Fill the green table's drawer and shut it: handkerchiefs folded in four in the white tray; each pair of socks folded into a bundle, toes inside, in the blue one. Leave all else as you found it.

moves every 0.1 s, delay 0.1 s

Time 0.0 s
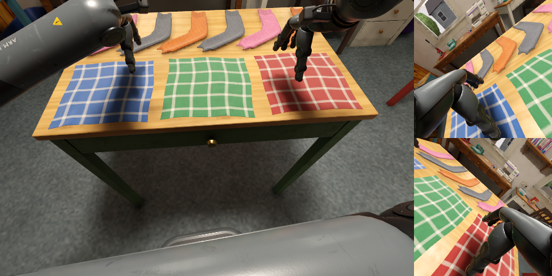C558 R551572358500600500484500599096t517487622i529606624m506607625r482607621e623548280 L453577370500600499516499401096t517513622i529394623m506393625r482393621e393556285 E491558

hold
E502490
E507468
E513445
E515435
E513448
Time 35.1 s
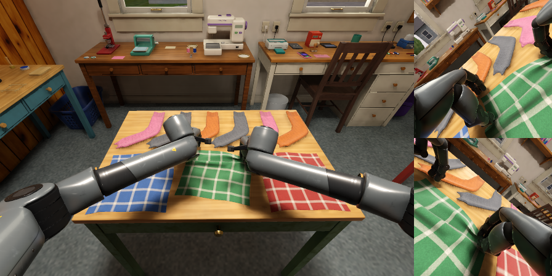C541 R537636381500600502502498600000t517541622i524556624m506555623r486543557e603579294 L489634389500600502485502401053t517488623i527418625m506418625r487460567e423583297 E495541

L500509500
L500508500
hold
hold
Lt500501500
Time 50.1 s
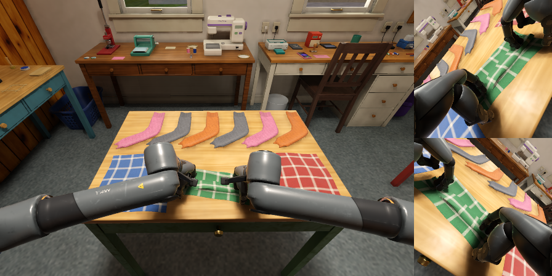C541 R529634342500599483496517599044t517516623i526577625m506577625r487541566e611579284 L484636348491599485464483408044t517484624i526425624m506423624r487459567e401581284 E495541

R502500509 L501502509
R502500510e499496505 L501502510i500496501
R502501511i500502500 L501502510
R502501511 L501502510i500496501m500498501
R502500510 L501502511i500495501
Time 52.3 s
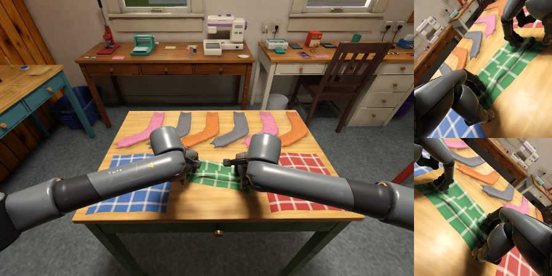C541 R530631353500599483496517599045t517516623i526577625m506577625r487541566e610576288 L485633358491598485464483408046t517484624i526421625m506423624r487459567e406579289 E495541

Li500501499
Rt500497500i500503500m500503500 Lt500502500i500498499m500497500
R500499502501500500500t500492500i501509500m500509500 L501500502501499499500t500508500i501492500m500492500
R499499505503501500500t500488500i501512500m500512500 L503499505503499499500t500512500i501488500m500488500
R498499507505502500500 L504499508504499499500m500490500
R498499508505502500500 L504498509505498498500
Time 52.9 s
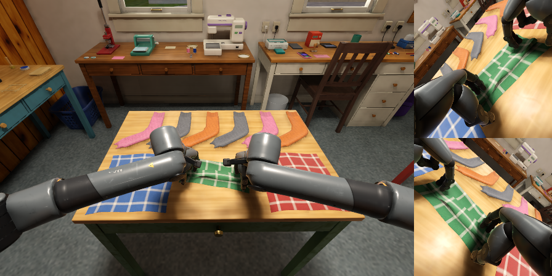C541 R530631354500599486497514599063t517507624i527587625m506587625r487541566e609577288 L486632360492599488465486407063t517493624i527413625m506414625r487459567e407579290 E495541

R499499508505502500500 L505498510505498498500
R498499508506502500500 L505498510506498498500
R498499508506502500500 L505498510506498498500
R498499508506502500500 L505499509505498498500
R499499508505502500500 L504499508504498499500
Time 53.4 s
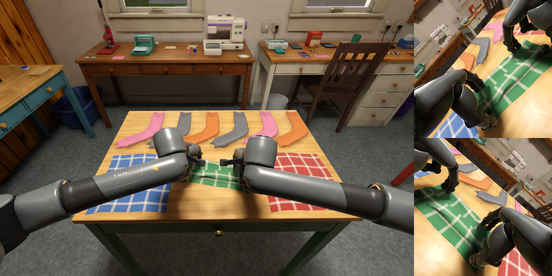C541 R529630359500600497500503600069t517504623i527590625m506590625r487541566e608579289 L489631365496600497468496405070t517496624i527411625m506410624r487459567e409581290 E495541

R499500506504502500500 L503500506503499499500
R499501503 L502502504
R500504501 L501504501501500500500
R500506500 L500505500
R500507500 L499506500
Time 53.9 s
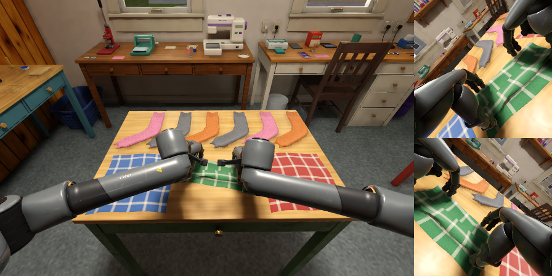C541 R529631362500600501503499600069t517504623i527590625m506590625r487541566e607580289 L490632368497600501469500405070t517496624i527411625m506410624r487459567e410583290 E495541

R500507500 L499507500
R500507500 L500508500
R500506500 L500507500
R500506500 L500506500
R500506500 L500506500
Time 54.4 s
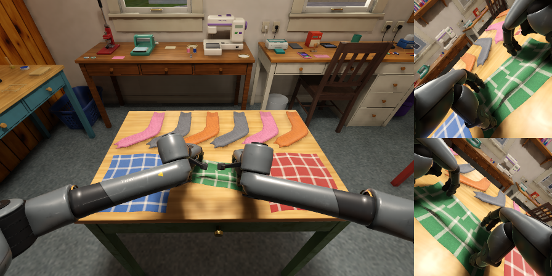C541 R529634362500600501503499600069t517504623i527590625m506590625r487541566e606582288 L490636368497600501469500405070t517496624i527411625m506410624r487459567e410584289 E495541

R500505500 L500505500
hold
R500502499m500501500
hold
hold
Rt500504500i500497500m500497500 Lt500498499i500503500m500503500
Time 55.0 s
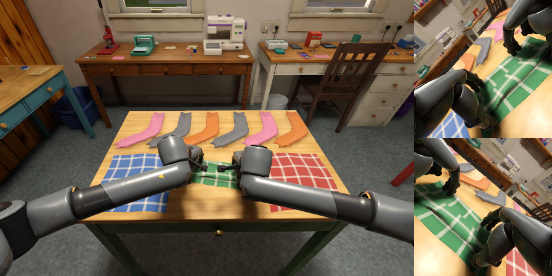C541 R529636362500600502503498600069t517504623i527589625m506590624r487541566e606582288 L490637368497600501469500405070t517496624i527411624m506410624r487459567e411585289 E495541

Rt500510500i499491500m500491500 Lt500493500i499509500m500508500
Rt500513500i499488500m500488500 Lt500488500i499513500m500512500
Rt500513500i499488500m500488500 Lt500487500i499513500m500512500
R501503500t500511500i499488500m500488500 Lt500489500i499512500m500512500
Rt500510500i499488500m500488500 Lt501490500i499512500m500512500
Rt500509500i499488500m500488500 Lt501490500i499512500m500512500
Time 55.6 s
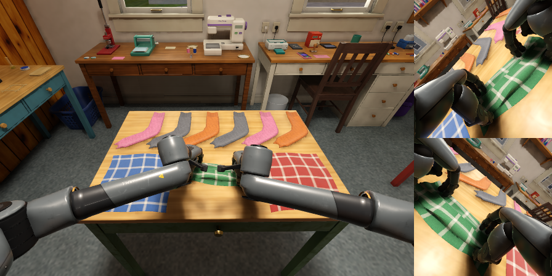C541 R528636362499600501502499600039t517517623i526573625m506574624r487541566e606582288 L490637368497600501469500405041t516483624i526425625m506426624r487459567e411585289 E495541

Rt500510500i499494500m500490500 Lt500490500i499511500m500507500
R501503500500500499500t500510500i499494500m500495500 Lt500490500i499506500m500505500
Rt500502499i500496499m500499499 L499504500t500499499i500502499
Rt501507498i499492498m500496498r500500499 Lt501493498i500506498m500506498r500500498
Rt501512496i499489497m500492497r500500497 Lt501488496i499510497m500509497r500500497
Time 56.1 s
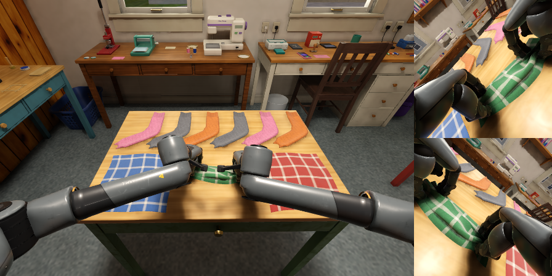C541 R528636362500600502502498600020t517527623i525564625m506564624r487541566e606582288 L490637368497600502469501405021t517473623i525435625m506437624r487459567e411585289 E495541

Rt501514497i499490498m500492498 Lt501485496i499510498m500508497
R500502500r500500497 Lr500500497
Ri500494498m500496499r500500497 Lm500503500r500500497
Rt501508498i499493498m500495499 Li500504499
Rt501506499i500494499m500496500r500500497 Lt500497500r500500497
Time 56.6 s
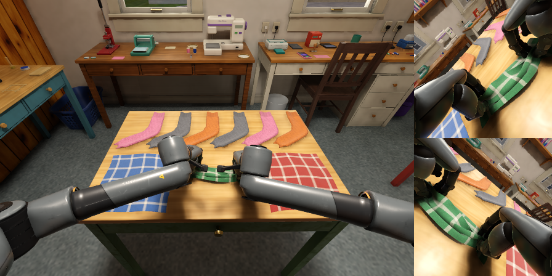C541 R528636362500600502502498600006t517535622i524557624m506557623r487541562e606582288 L490637368497600501469500405000t518461620i524443623m506445622r487459562e411585289 E495541

Rt501503499i500496499m500498500 Lt500499500i500503500
Rt501502500i500496499m500498500r500501497 Lt500501501i500501500m500501500r500500497
Rt500501500i500497499 Lt500502501i500501501m500500501
Rt500500501i500498500m500499501r500501499 Lt500503501r500499499
Rt500499500r500500502 Lt500503501i500500501r500499501
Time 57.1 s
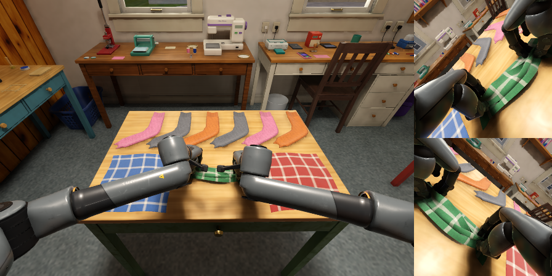C541 R528635362500600502502498600007t517533623i524557624m506556624r487542558e606582288 L490637368497600501469501405002t517464622i524445624m506445623r487459558e411585289 E495541

Rr500500503 Lr500499502
Rr500499504 Lt500502501r500500503
Rt500501500 Lm500500501r500501503
Rt500501500r500499503 Lr500501503
hold
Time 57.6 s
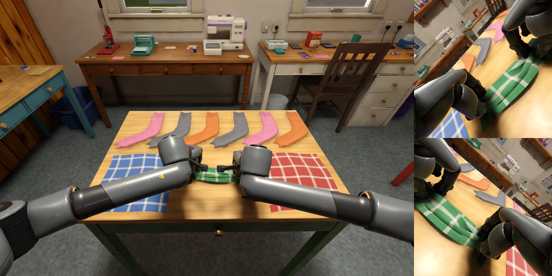C541 R528635362500600502502498600008t517532623i524556624m506556624r487541562e606582288 L490637368497600502469501405005t517467623i524445624m506445624r487459562e411585289 E495541

Rr500500502 Lr500500502
hold
Rt500500501r500500501 Lr500500502
hold
Rr500500501
Rt500501500
Ri500498500 Lt500501500
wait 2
Rt500494500i501507501m500508501 Lt500508502i501491502m500491502
Rt500481501i502523502m500522502r500500501 Lt499520502i502477502m500475502r500500501
Rt500473500i503529501m500527501 Lt500528500i503472501m500471500
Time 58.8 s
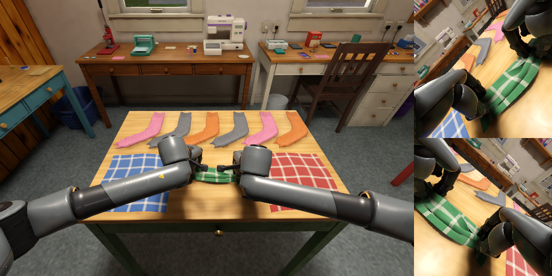C541 R528635362500600502502498600010t517531624i524556625m506558625r487541565e606582289 L490637368497600502469501405008t517468623i524444624m506444625r487459565e411585289 E495541

Rt500474499i503531499m500529499 Lt500526499i503469499m500470498r500500501
Rt500480498i502525497m500523497 Li502475497m500477497
Rt500492499i502518496m500517497 Lt500506499i502481497m500484497
Rt500496500i501506499m500511498 Li501488498m500490499
Rt500499500i500497501m500503500 Li500501501m500497500
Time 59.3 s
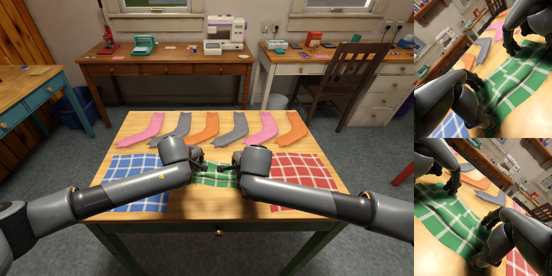C541 R529636362500600501502499600080t517501623i528597623m506597623r487541566e606582288 L490637368497600501469500405078t517498623i528403623m506403623r487459566e411585289 E495541

Rt500505501i499492502m500496502 Li499507502m500505502
Rt500512501i499491502m500491502r500500498 Li499508502m500507502
Rt501518500i499490501m500488501r500500497 Lm500506501
Rt501517500 Li500504500m500505500
Ri500495499m500494499r500500497 Lm500504500
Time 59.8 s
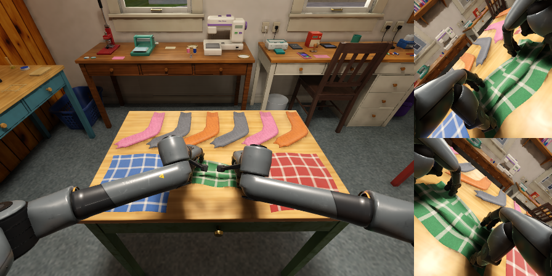C541 R528636362500600501502499600060t517511624i527586626m506589625r487541564e606582289 L490637368497600502469501405074t517498623i528408625m506407624r487459566e411585289 E495541

Rt500507499i500495499m500495499r500500497 Lm500504500
Rt500503499i500496499m500495500 Li500502500
Ri500496500r500500497 Lt500499501m500502501
Ri500497500m500497501r500501498
Rr500501499 Lm500500501
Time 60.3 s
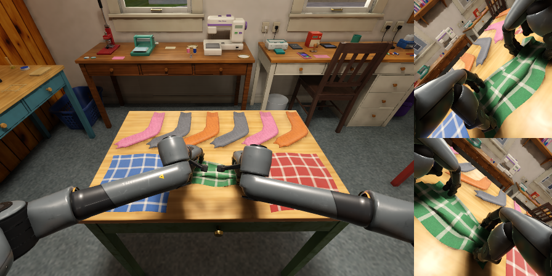C541 R528636362500600502502498600046t517518623i527579625m506581624r487541559e606582289 L490637368497600502469501405071t517498624i527410624m506410625r487459566e411585289 E495541

Ri500498500r500500501 Li500500501
Rm500499500r500500503 Li500499500
Rt500500501
Rm500499500r500500503 Lt500501500m500501500
Rt500499500r500499502 Lt500496500i500502500m500503499r500500499
Rt500499500i500499500m500499500r500499502 Lt500492500i500504500m500505499r500500497
hold
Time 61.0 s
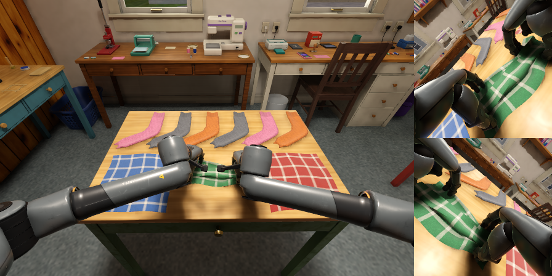C541 R528636362500600502502498600044t517518624i526578625m506580625r487541563e606582289 L490637368497600502469501405071t517497624i528410625m506411625r487459566e411585289 E495541

Rr500500501 Li500504500m500503500r500500497
Rr500500501 Lm500502500r500500497
Lt501497500
Lt500498500i500502500r500499498
Lt500499500r500499500
